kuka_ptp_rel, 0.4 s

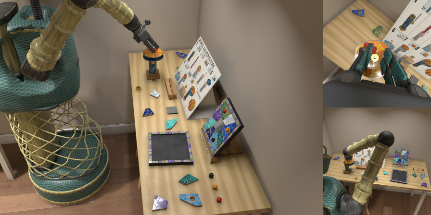R joints 145 20 50 128 -97 -37 -98, 623 68 1011, 52 28 -81, 46 -89 -1, 31. Torso joints 523. Camera 608 -1490 1808, 3 78 -62, 100 -4 0

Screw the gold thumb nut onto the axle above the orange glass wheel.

PTP_REL {A1 3.10, A2 4.39, A3 -1.09, A4 3.39, A5 14.65, A6 -6.61, A7 -5.03}
GRIP(33.3)
